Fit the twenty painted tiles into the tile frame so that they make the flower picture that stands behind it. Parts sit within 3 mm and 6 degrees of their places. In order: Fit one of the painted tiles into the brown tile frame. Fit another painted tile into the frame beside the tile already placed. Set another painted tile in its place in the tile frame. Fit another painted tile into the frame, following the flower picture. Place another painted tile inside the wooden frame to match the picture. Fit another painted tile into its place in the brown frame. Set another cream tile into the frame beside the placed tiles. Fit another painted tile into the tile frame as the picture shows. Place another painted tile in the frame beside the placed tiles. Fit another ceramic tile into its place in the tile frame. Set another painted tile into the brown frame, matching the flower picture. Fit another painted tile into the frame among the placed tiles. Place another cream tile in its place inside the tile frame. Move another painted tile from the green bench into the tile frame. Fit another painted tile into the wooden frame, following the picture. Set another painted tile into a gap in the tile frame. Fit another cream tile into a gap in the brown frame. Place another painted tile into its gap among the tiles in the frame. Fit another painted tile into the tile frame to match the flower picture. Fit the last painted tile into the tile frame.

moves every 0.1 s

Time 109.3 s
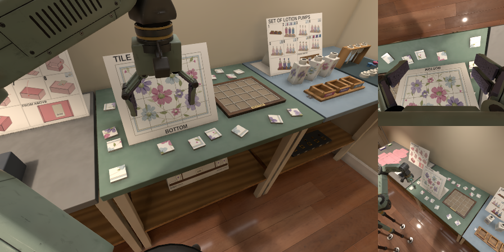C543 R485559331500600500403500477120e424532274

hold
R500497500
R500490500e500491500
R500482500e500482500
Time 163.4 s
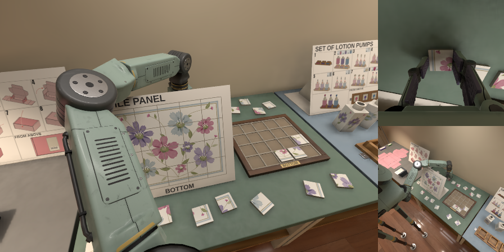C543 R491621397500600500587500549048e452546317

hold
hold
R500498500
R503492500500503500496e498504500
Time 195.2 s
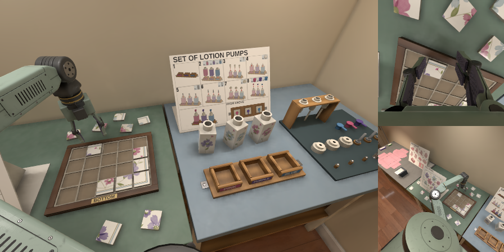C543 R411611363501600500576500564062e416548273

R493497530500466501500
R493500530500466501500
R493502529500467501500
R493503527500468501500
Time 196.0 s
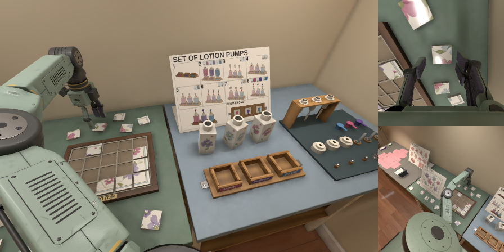C543 R406613384501600500504500600062e426553296

R500501501
hold
hold
R500507500
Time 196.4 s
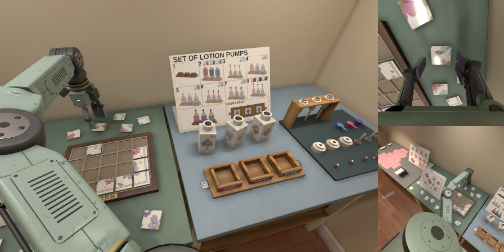C543 R405613384500600500503500600062e426553296

R500514500
R500517500
R500514500
R499509500
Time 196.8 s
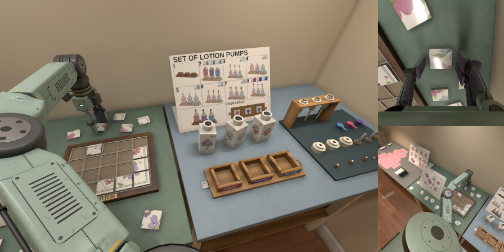C543 R406619384500600500503500600062e425556296

R499505500500499500482
hold
hold
hold
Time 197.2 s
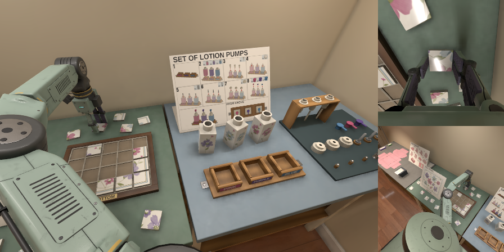C543 R405621384500600500502500600048e425556296

hold
hold
R501498499
R503492497
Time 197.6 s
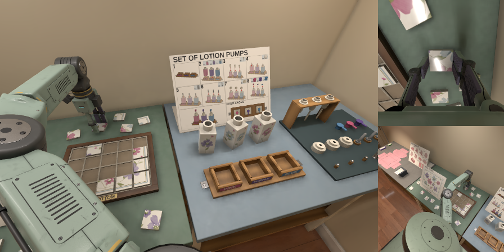C543 R406620384500600500502500600047e425556296

R506485493500499500500
R517480482500497500500
R528479471500494500500
R537484461499492500500e483485458
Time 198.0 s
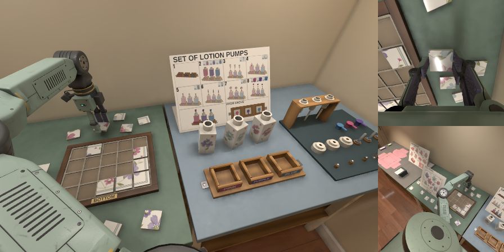C543 R414612375499600501496499600047e422548287

R542490456499492499500e479501457
R544495453499491499500e479509456
R543498454499491499500e486502462
R541503458499492499500e490503469
